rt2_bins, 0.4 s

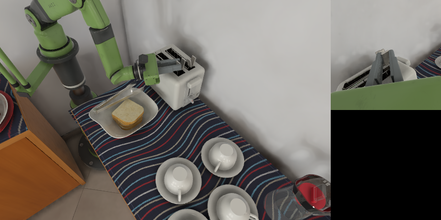R 537 -95 1001, 96 26 12, 28 -95 -12, 16. Camera 543 -646 1464, -6 59 -81, 99 13 2

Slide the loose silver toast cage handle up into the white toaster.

0 128 128 118 128 128 128 255
